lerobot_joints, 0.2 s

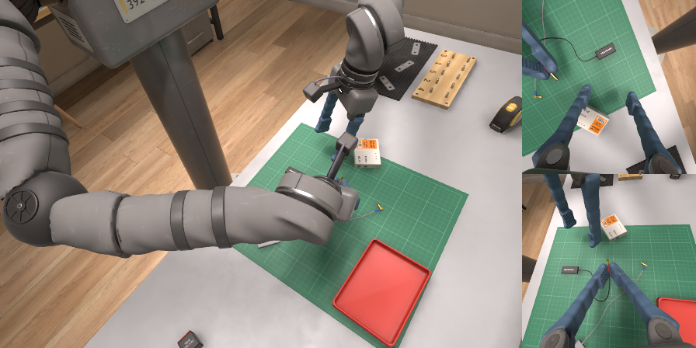R joints 61 28 -70 77 -101 83 -92, 554 -15 55, -17 65 -74, 96 27 1, 2. L joints 71 33 -83 100 -126 101 -86, 474 79 55, -14 -16 -98, -86 51 4, 72. Camera 718 -331 594, -46 37 -81, 74 66 -12
{"right_j1.pos": 60.8, "right_j2.pos": 28.3, "right_j3.pos": -69.9, "right_j4.pos": 77.2, "right_j5.pos": -101.5, "right_j6.pos": 82.6, "right_j7.pos": -92.4, "right_grip.pos": 1, "left_j1.pos": 71.1, "left_j2.pos": 32.5, "left_j3.pos": -83.2, "left_j4.pos": 99.9, "left_j5.pos": -126.3, "left_j6.pos": 101.1, "left_j7.pos": -86.0, "left_grip.pos": 58}

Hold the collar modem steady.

{"right_j1.pos": 60.8, "right_j2.pos": 28.3, "right_j3.pos": -69.9, "right_j4.pos": 77.2, "right_j5.pos": -101.5, "right_j6.pos": 82.7, "right_j7.pos": -92.4, "right_grip.pos": 0, "left_j1.pos": 68.3, "left_j2.pos": 36.6, "left_j3.pos": -79.5, "left_j4.pos": 102.7, "left_j5.pos": -130.0, "left_j6.pos": 99.3, "left_j7.pos": -69.7, "left_grip.pos": 58}
